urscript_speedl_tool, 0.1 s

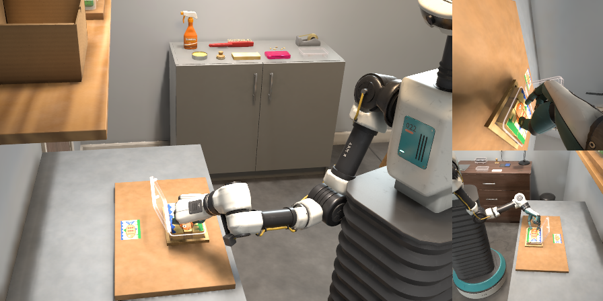R -77 884 1206, -13 73 67, -98 -2 -18, 17, tips 15 25 124, 15 69 126, 6 44 67, -10 41 59, -22 40 54. Base. Camera 952, 2 48 88, 100 -4 0

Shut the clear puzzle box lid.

speedl(in_tool([-0.076, 0.034, -0.063, -0.24, 0.36, 0.17]), a=5)
rq_move(215)
set_thumb([-0.001, 0.031, 0.000])
set_index([0.000, -0.030, 0.000])
set_middle([0.000, -0.005, 0.041])
set_ring([0.001, -0.006, 0.036])
set_little([0.003, -0.005, 0.031])
set_base([0.000, 0.000, 0.00])
